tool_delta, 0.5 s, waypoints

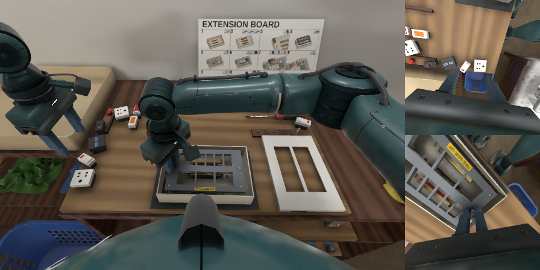R -78 430 274, 0 100 -1, -55 -1 -83, 12. L -298 342 289, 1 100 -1, -10 0 -99, 58. Base. Head 0 49. Camera 506, 0 75 66, 100 0 0

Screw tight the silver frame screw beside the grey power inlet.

R500500500501499615488 L500500500 B500500500 E500500
